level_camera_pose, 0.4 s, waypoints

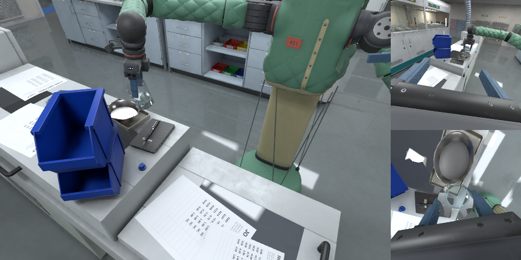R -215 419 688, -11 99 0, 3 0 100, 65. L 409 229 447, -98 11 16, 17 13 98, 110. Camera 648, -1 67 74, 100 2 0
R446605422489599500503500600065 L602557362402511516517513598110

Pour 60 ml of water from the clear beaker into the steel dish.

R442607425519598499503500600055
